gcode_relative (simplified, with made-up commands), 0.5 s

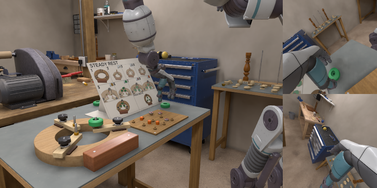R 599 53 573, 0 0 -100, 100 0 0, 119, tips 21 -14 152, 30 130 154, 6 130 155. L 293 467 59, 0 0 -100, -65 76 0, 70, tips 22 -13 153, 34 -103 155, 9 -103 154. Base. Camera -887 663 373, 97 -5 -24, -5 -100 0

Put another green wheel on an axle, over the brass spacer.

T2 G91 G1 X-0.5 Y0.7 Z-11.0 A0.0 B0.0 C0.0 S70.0
